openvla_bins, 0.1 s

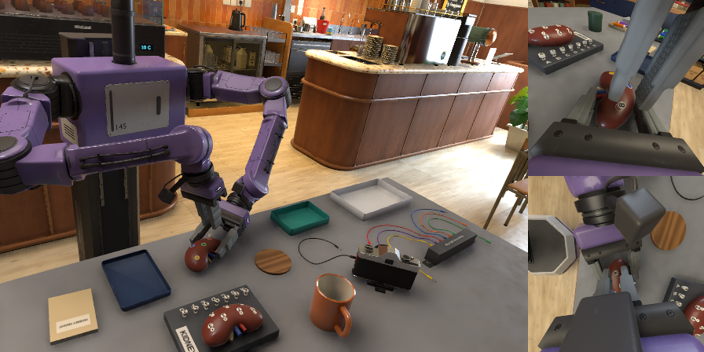R -124 106 867, 13 82 56, 84 21 -50, 18. L -135 167 873, -49 66 -57, -87 -32 38, 65. Camera 576, 13 -89 -45

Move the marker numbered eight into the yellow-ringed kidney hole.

128 131 130 128 128 128 49 128 128 128 128 128 128 148
